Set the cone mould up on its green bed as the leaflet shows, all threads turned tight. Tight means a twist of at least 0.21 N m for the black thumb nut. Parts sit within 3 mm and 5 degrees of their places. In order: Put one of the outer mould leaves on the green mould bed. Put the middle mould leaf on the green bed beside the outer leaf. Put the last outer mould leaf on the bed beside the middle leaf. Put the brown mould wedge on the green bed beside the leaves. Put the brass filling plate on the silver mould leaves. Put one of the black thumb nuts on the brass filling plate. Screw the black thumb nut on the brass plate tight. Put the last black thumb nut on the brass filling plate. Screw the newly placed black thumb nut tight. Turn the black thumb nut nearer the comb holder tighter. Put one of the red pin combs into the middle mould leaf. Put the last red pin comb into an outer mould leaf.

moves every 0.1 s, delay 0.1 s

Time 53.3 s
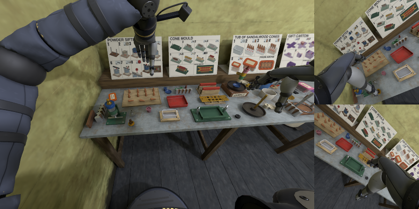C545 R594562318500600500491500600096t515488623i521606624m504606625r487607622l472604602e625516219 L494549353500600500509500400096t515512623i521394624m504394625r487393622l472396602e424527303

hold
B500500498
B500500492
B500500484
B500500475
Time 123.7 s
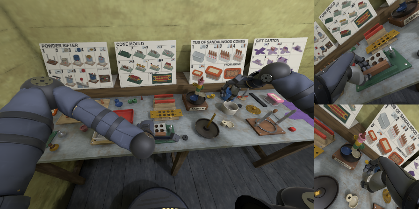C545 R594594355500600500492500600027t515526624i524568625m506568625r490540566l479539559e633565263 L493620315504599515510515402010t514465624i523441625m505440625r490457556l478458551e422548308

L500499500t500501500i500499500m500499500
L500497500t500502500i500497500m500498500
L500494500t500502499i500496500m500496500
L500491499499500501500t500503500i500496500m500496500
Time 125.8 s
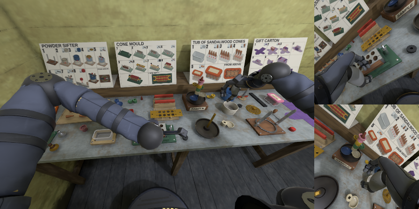C545 R594594355500600500492500600027t515526624i524568625m506568625r490540566l479539559e633565263 L497618311500600499507499400021t515471624i524435625m506435625r490460566l479461559e425546308

L500506500
L500506500
L500505500
L500505500
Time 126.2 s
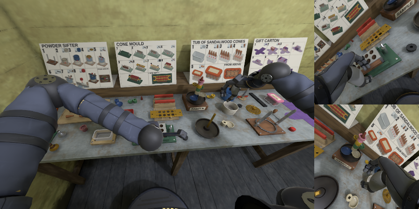C545 R594594355500600500492500600027t515526624i524568625m506568625r490540566l479539559e633565263 L497621311500600499507499400021t515471624i524435625m506435625r490460566l479461559e425548308

L500507500
L500506500m500499500
L499506499i500499501
hold
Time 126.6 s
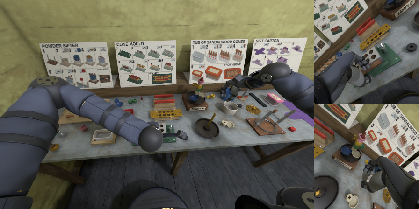C545 R594594356500600500492500600027t515526624i524568625m506568625r490540566l479539559e634565263 L498622312500600500507500400020t515471624i523436625m506436625r490460566l479461559e426549309

Li501498501
Lm500497501
hold
L500506500i501497501
L501506500
L502506500i501497502m500497502
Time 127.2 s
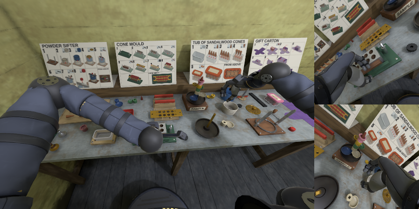C545 R594594356500600500492500600027t515526624i524568625m506568625r490540566l479539559e634565263 L498622312500600501507501400021t515471624i524436625m506436625r490460566l479461559e426549309

L503506500
Li501496502m501496502
L503506499
Li501494501
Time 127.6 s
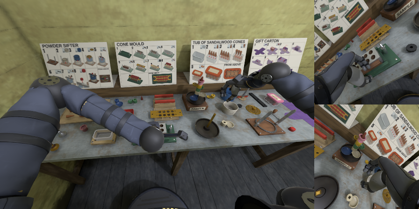C545 R594594356500600500492500600027t515526624i524568625m506568625r490540566l479539559e634565263 L498622312500600501507501400020t515471624i523437625m506436625r490460566l479461559e427549309

hold
Lm500496501
hold
Li502494501
hold
L502506501i502494502
L503506501i501494502
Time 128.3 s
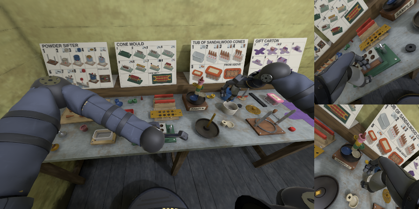C545 R594594356500600500492500600027t515526624i524568625m506568625r490540566l479539559e634565263 L499622312500600501507501400021t515471624i524435625m506434625r490460566l479461559e427549309

L503506500i501494502
hold
L502507500
L502507500
Li502494501m501498501
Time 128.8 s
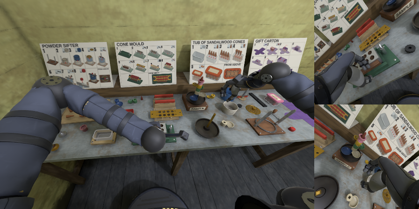C545 R594594356500600500492500600027t515526624i524568625m506568625r490540566l479539559e634565263 L499622312500600501507501400022t515471624i523435625m506434625r490460566l479461559e428549309

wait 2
L500501500
L498496500498500500500
L493492498501497500500i501495501m500499501
L487490494504493500500i500498501m499501500
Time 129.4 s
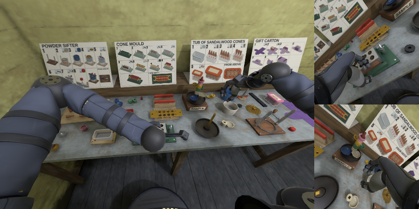C545 R594594355500600500492500600027t515526624i524568625m506568625r490540566l479539559e633565263 L499621312500600500507500400024t515471624i525431626m507433626r490460566l479461559e427548309

L479493493507489501500i499503499m499502499
L471497494509487502500i499505499
L467501495509486503500i499505499
L466505495508487503500
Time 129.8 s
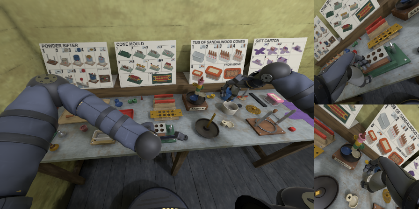C545 R594594356500600500492500600027t515526624i524568625m506568625r490540566l479539559e633565263 L490618310498600509521509403023t515471624i524432626m506434626r490460566l479461559e426547309

L473509496506490502500
L483512497504494502500
L492513499
L498512500
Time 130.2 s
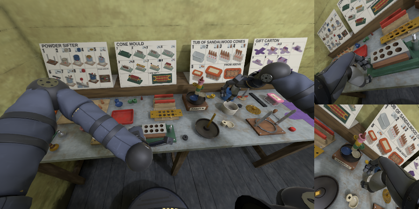C545 R594594356500600500492500600027t515526624i524568625m506568625r490540566l479539559e634565263 L479621308493598518535519408022t515471624i524435626m506434625r490460566l479461559e424550308

L502509500
L503505500
L504502500
L504501500
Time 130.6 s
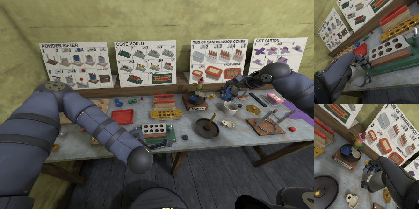C545 R594594355500600500492500600027t515526624i524568625m506568625r490540566l479539559e633565263 L479625308492598518535520408022t515471624i524435626m506434625r490460566l479461559e425553309

L504500501
L503500501
L503500500
hold
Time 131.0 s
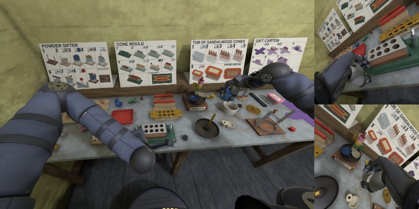C545 R594594355500600500492500600027t515526624i524568625m506568625r490540566l479539559e633565263 L480626309492598518535520408022t515471624i524435626m506434625r490460566l479461559e427553309

L502500500
L501500500
hold
hold
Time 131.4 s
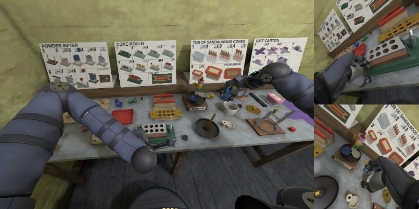C545 R594594355500600500492500600027t515526624i524568625m506568625r490540566l479539559e633565263 L481626309492598518535520408022t515471624i524435626m506434625r490460566l479461559e428553309

L498496500
L498491500
L500487500501504500500
L504486501501508500500
L516489502502512500500
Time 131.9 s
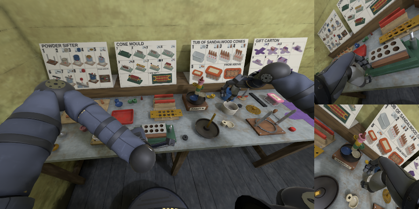C545 R594594355500600500492500600027t515526624i524568625m506568625r490540566l479539559e633565263 L481622309493598519533520408022t515471624i524435626m506434625r490460566l479461559e426551309

L528492502503515500500
L539495502503517500500
L545498502502517500500
L547501502502517500500
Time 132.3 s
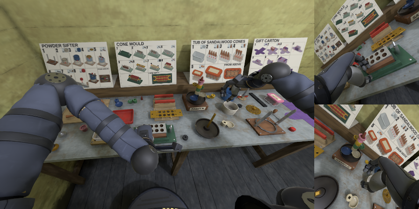C545 R594594355500600500492500600027t515526624i524568625m506568625r490540566l479539559e634565263 L492618310497597523513523404022t515471624i524435626m506434625r490460566l479461559e432546309

L545502502503518500500e524506502
L538505501503517499500e513515502
L530508501503516499500e504519502
L518511501502514499500e497516501
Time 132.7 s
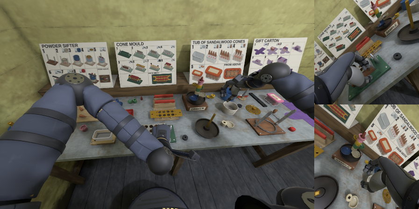C545 R594594356500600500492500600027t515526624i524568625m506568625r490540566l479539559e633565263 L511620311503596527489527404022t515471624i524435626m506434625r490460566l479461559e442548310

L508513500502510499500e493515501
L501512500501505499500e492513501
L498508500500502499500
L496504500
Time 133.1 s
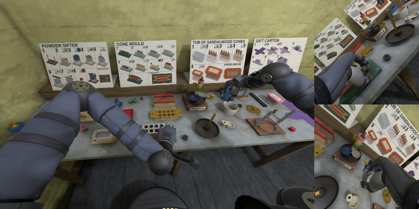C545 R594594355500600500492500600027t515526624i524568625m506568625r490540566l479539559e633565263 L516624311508596528474529408022t515471624i524435626m506434625r490460566l479461559e441554311

L496502499
L496501499
L497500500
L497500500
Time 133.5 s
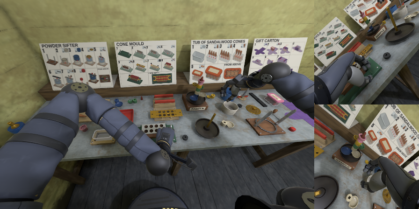C545 R594594356500600500492500600027t515526624i524568625m506568625r490540566l479539559e633565263 L515626311508596528474529408022t515471624i524435626m506434625r490460566l479461559e440555311

hold
hold
hold
Rt500491500i500509500m500508500 L499499500
Rt500483500i500517500m500517500 L498499500
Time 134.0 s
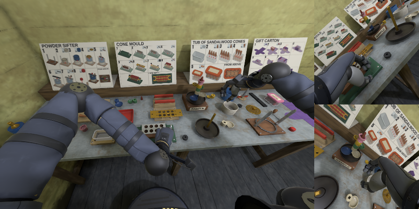C545 R594594355500600500492500600027t515526624i524568625m506568625r490540566l479539559e633565263 L514626311508596528474529408022t515471624i524435626m506434625r490460566l479461559e439555311

Rt500482500i500518500m500518500
R500498500 L500499500
R500492500 L502494500
R499483500 L502488500
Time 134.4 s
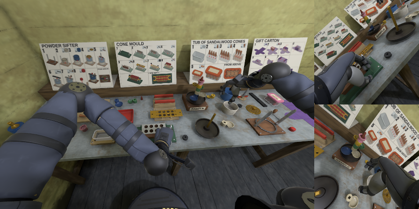C545 R594594355500600500492500600063t514508624i524587626m506587625r490540566l479539559e633565263 L514625311508596528474529408022t515471624i524435626m506434625r490460566l479461559e439555310

R496474500 L499481501500499500500
R490469500 L494474504499496501500
R477468501 L485469509497492501500
R465472502 L476467514494488501500
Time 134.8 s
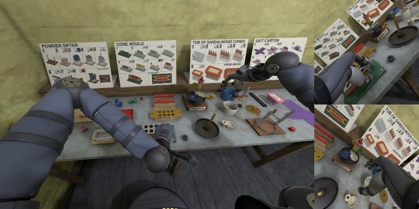C545 R592584356500600500492500600066t514506624i524588625m506588625r490540566l479539559e632566267 L513618312507596528476529407022t515471624i524435626m506434625r490460566l479461559e437550310

R455483503 L466469518493484501500
R449492503 L460472521493483500500
R448500503 L456476522493483500500
R448505503 L454479522493483500500
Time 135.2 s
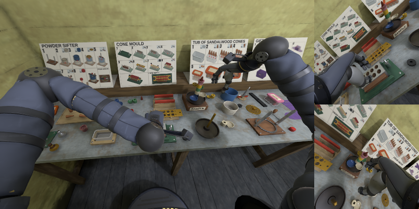C545 R575576357500600500492500600066t514506624i524588625m506588625r490540566l479539559e624569282 L500604318501598520496520402022t515471624i524435626m506434625r490460566l479461559e424541307

R448507503 L452482521492483500500
R448508503 L451484520493483499500
R448509502 L449487518493482499500
R449511502e467505526 L448490516493483499500
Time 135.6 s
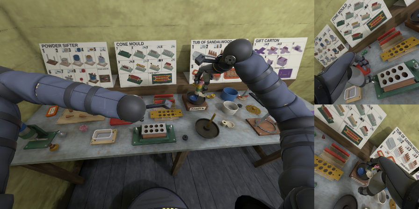C545 R552579358500600500492500600066t515506624i524588625m506588625r490540566l479539559e612573296 L480596327499600509521509403022t515471624i524435626m506434625r490460566l479461559e406537299

R451515502e469505522 L448492515495487499500
R453520502 L448492514497492499500
R457527502 L447493513
R462534502 L446493511500499500500
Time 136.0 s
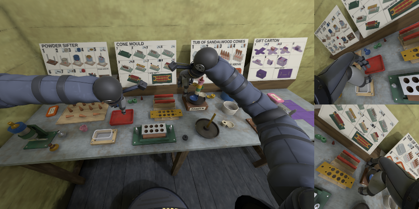C545 R531585359500600500492500600066t515506624i524588625m506588625r490540566l479539559e598576306 L457593334500600501540501408022t515471624i524435626m506434625r490460566l479461559e390537288

R471541501500501500500 L446494508
R479546501 L446494505
R487549501501500500500 L446494502
R492548500e500520491 L446494500
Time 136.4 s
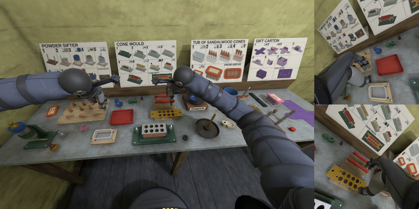C545 R518602360500600499493501600066t515506624i524588625m506588625r490540566l479539559e590584307 L434590338500600500541500409022t515471624i524435626m506434625r490460566l479461559e375540272

R497543500 L446495499
R500537500 L447495498
R500530499 L452496497
R500521499 L459496497
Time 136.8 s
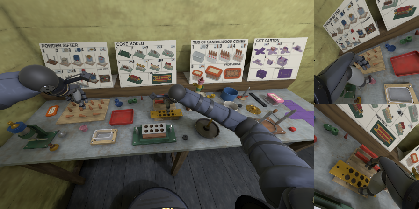C545 R516621361500600500493500600066t515506624i524588625m506588625r490540566l479539559e590592304 L411588338500600500541500409022t515471624i524435626m506434625r490460566l479461559e366545255

R500511500 L468497498
R501504500 L476498499
L487499499
R500500500
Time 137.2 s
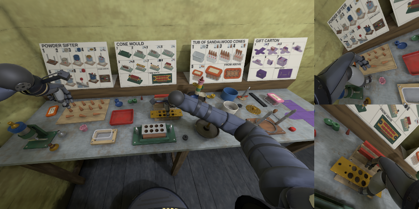C545 R516627360500600500493500600066t515506624i524588625m506588625r490540566l479539559e590595302 L396586337500600500541500409022t515471624i524435626m506434625r490460566l479461559e363548246

L500500500
hold
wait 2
R500502500
R500504499
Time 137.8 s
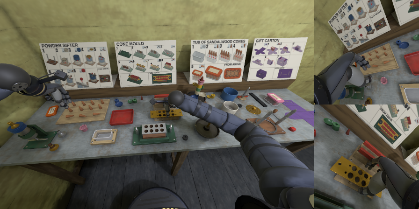C545 R516627360500600500493500600066t515506624i524588625m506588625r490540566l479539559e590595302 L395586337500600501541501409022t515471624i524435626m506434625r490460566l479461559e363548245

R500508499499500500500
R500510500
R500510500
R500507500
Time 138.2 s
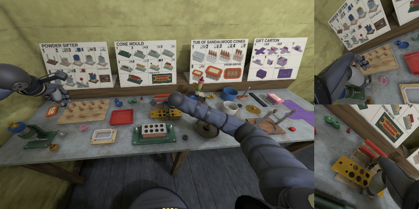C545 R516630360500600499493501600066t515506624i524588625m506588625r490540566l479539559e590596301 L395586337500600501541501409022t515471624i524435626m506434625r490460566l479461559e363548245

L500499500
R500501500
hold
hold
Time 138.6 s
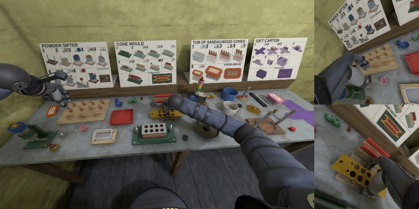C545 R516632360500600500493500600066t515506624i524588625m506588625r490540566l479539559e590597301 L395586337500600501541501409022t515471624i524435626m506434625r490460566l479461559e363548245

hold
hold
R501500499
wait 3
Rt500506500i500495500m500495500
hold
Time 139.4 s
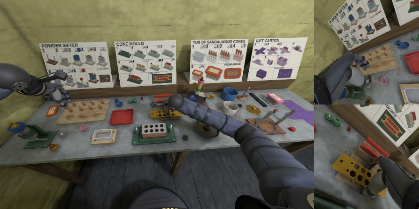C545 R516632360500600500493500600066t515506624i524588625m506588625r490540566l479539559e590597301 L395586337500600501541501409022t515471624i524435626m506434625r490460566l479461559e363548245

Rt500506500i500495500m500495500
Rt500505500i500495500m500495500
Ri499500500m500499500
Rt501504500i500498500m500498500
Rt501517498i499492499m500492498r500500498l500501498
Rt502528495i499485499m500486497r500500497l501500497
Rt502531493i499484498m499484496l501501497
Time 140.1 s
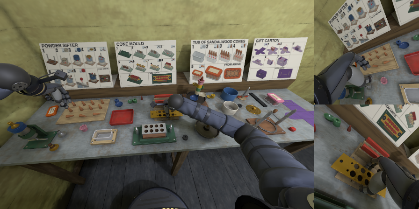C545 R516632360500600500493501600054t515513624i524583625m506583625r490540566l479539559e590597301 L395586337500600501541501409022t515471624i524435626m506434625r490460566l479461559e363548245

Rt503532492i499482497m499483496r500500497l501501497
Rr500500497
Rl500500498
Rr500500497l500500498
R500495499
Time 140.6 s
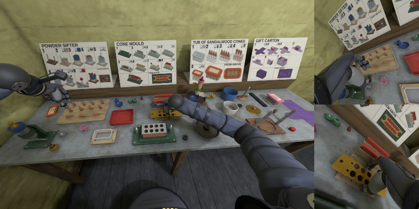C545 R516632360500600499493501600052t515514624i524581625m506582625r490540561l479540555e590597300 L395586337500600501541500409022t515471624i524435626m506434625r490460566l479461559e363548245

R500486499t502532492r500501497l500501498
R497476494
R492470486e498490507
R485469474r500501498l500501499e494492508
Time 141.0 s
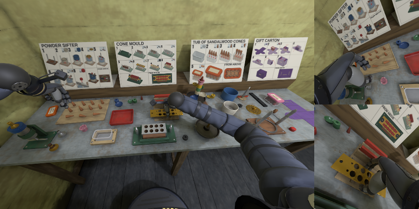C545 R516627359500600499493501600052t515514624i524581625m506581625r490541558l478541552e590595301 L395586337500600500541500409022t515471624i524435626m506434625r490460566l479461559e363548245

R479471464e487496509
R476476457500500500500e482499509
R474481454r500501499
R476485456
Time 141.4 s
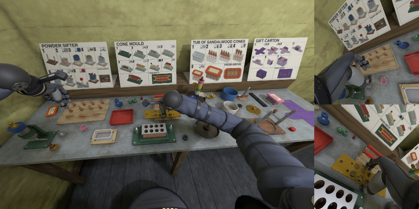C545 R508616345500600500493500600052t514514624i524581625m506581625r490542556l478542551e585593305 L395586337500600500541500409022t515471624i524435626m506434625r490460566l479461559e363548245

R478489460e477495511
R482496469e485488512
R488503479e492488509
R494505488e499491506
